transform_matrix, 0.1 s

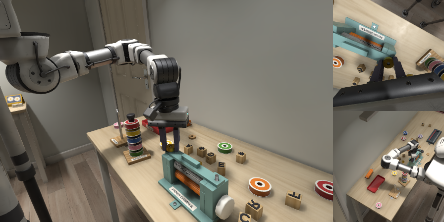R 521 -259 117, 0 0 -100, -62 79 0, 27. Base. Camera 252 -650 389, 53 79 -32, 81 -58 -8
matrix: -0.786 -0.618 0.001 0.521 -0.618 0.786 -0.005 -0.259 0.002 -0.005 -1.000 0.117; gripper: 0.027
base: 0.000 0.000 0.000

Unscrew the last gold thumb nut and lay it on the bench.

matrix: -0.388 -0.922 -0.005 0.521 -0.922 0.388 -0.006 -0.259 0.008 0.002 -1.000 0.117; gripper: 0.000
